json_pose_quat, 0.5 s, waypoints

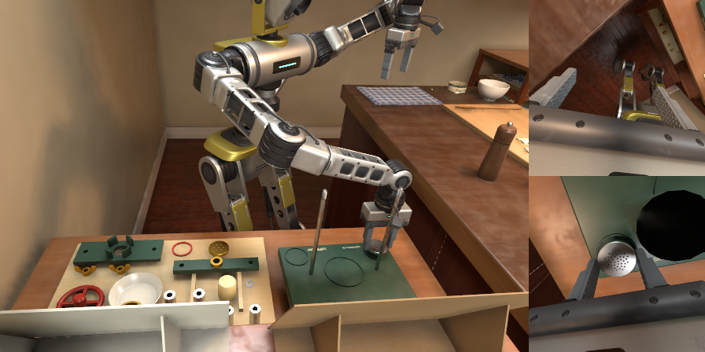R 523 -63 58, 3 -3 -100, -62 -79 0, 53. L 318 256 411, 0 0 -100, 0 -100 0, 110. Base. Camera 775 -802 703, -57 63 -54, 72 69 5
{"right": {"position": [0.523, -0.063, 0.058], "rotation": [0.010, 0.945, -0.327, 0.022], "gripper": 0.053}, "left": {"position": [0.318, 0.256, 0.411], "rotation": [0.000, 1.000, 0.001, 0.000], "gripper": 0.110}, "base": [0.000, 0.000, 0.000]}

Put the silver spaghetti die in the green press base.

{"right": {"position": [0.523, -0.064, 0.047], "rotation": [0.006, 0.945, -0.327, 0.022], "gripper": 0.047}}
